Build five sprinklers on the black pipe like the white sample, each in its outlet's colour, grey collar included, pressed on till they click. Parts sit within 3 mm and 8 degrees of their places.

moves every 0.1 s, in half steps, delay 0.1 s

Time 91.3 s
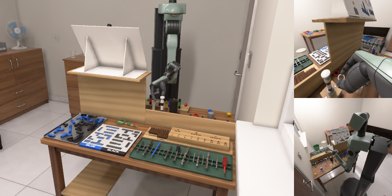C520 R525627591504582442400500494000t521546646i523561646m508554576r487552568e553627702

R598470478500488500500t500507498
R588484466500486500500t498492503i498510504m500499514r500496512
R550494477501490498500t499496503i499507504
R514498492t499499502i499504503
Rt500504501i500497501
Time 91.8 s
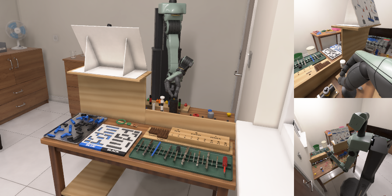C520 R546622586509582444401501486000t520542648i522568650m508552589r487548578e557626696

Rt500505500i501494500
Rt500505500
R500500500500498500500t499500500i500501500
R499496498507486502500t500496500i499507499
R498492499511474503500t500492500i498513501
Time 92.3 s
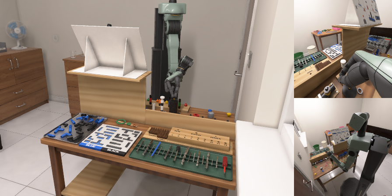C520 R546621586510583445401501483000t519546649i522563651m508553590r487548580e557625696

R494488500514468504500t500490500i498513500
R494488502516466504500t500488500i498512499
R493490506514466506500t500488500i499510499
R490496509512466507500t500488500i499511499
R487502514512466507500
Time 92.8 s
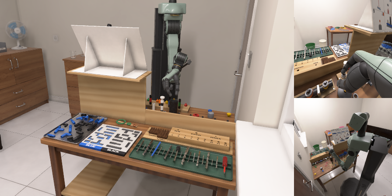C520 R544619587521590461411500454018t519531649i520582650m508553590r487548580e554625693

R488508516513466509500
R487516518513466509500
R485520519511466509500
R485522521509468510500
R486522525509470510500
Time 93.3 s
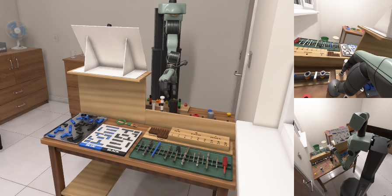C520 R541622592523595478429501430027t519524649i520588650m508553590r487548580e551625694

R484524525508472512500
R485526521507472510500
R487530520507474509500
R489532520505476511500
R490534517505478509500
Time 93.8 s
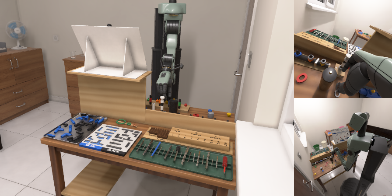C520 R537631600517598492453500412027t519524649i520588650m508553590r487548580e549627702

R492534515505478509500
R491536513503480510500
R495538512502482508500
R496536509502484506500
R498532507502484506500
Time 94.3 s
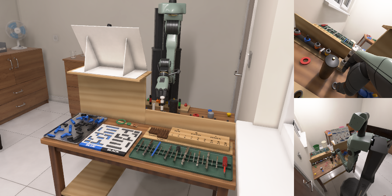C520 R534640604510599497470500405027t519524649i520588650m508553590r487548580e550628707

R497530505502486508500
R499526502500488506500
R501524502499488504500
R501520502501488504500
R500516500502490506500
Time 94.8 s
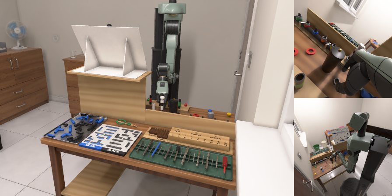C520 R534648605504600499484500401027t519524649i520588650m508553590r487548580e550628711

R500514500501492504500
R502510499501492504500
R500506500499492504500
R500502500
hold
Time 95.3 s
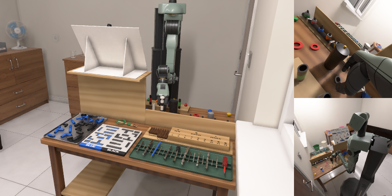C520 R533651605500600500492500400027t519524649i520588650m508553590r487548580e551628712

hold
R498514501t500505500i500498500
R498528501t500507500i500496500
R498532501i500496500
R498526501t500505500i500496500
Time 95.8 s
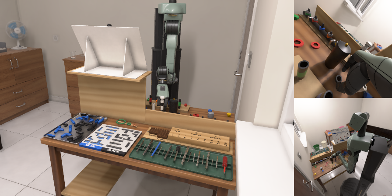C520 R533655605500600500492500400021t519529649i520585650m508553590r487548580e551628714

R501514502t500505500i500496500
Ri500496500
R500500500t500505500i500496500
Rt500505500i500496500
Rt500505500i501495500
